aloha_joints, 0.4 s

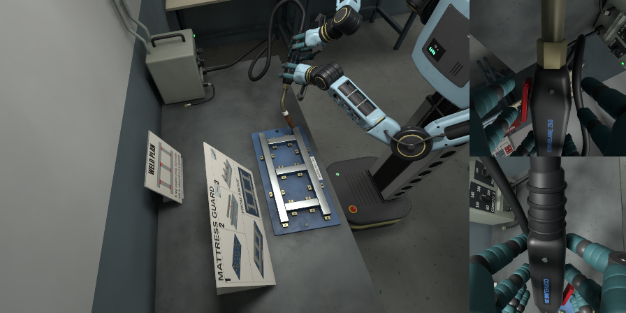R joints 123 53 -126 131 -121 92 84, 477 -287 1091, 52 -48 -71, -81 -3 -58, 29, tips 19 -22 130, 19 23 130, -19 22 130, -19 -23 131. L joints 47 -2 -56 80 -128 51 38, 509 -225 1040, 26 -81 -53, 86 -5 51, 66, tips 19 41 131, 19 -41 131, -19 -42 131, -19 41 131. Torso joints 768. Base. Camera 784 523 1668, 0 -54 -84, -99 14 -9
[0.829, -0.039, -0.971, 1.399, -2.235, 0.895, 0.666, 0.59, 0.019, 0.041, 0.131, 0.019, -0.041, 0.131, -0.019, -0.042, 0.131, -0.019, 0.041, 0.131, 2.151, 0.919, -2.203, 2.281, -2.117, 1.605, 1.474, 0.26, 0.019, -0.022, 0.130, 0.019, 0.023, 0.130, -0.019, 0.022, 0.130, -0.019, -0.023, 0.131, 0.768, 0.000, 0.000, 0.000]

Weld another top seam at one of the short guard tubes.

[0.828, -0.039, -0.975, 1.400, -2.245, 0.897, 0.675, 0.46, 0.019, 0.032, 0.131, 0.019, -0.032, 0.131, -0.019, -0.033, 0.131, -0.019, 0.031, 0.131, 2.155, 0.918, -2.213, 2.304, -2.157, 1.613, 1.481, 0.13, 0.018, 0.009, 0.115, 0.021, -0.021, 0.105, -0.017, -0.020, 0.108, -0.018, 0.024, 0.093, 0.768, 0.000, 0.000, 0.000]
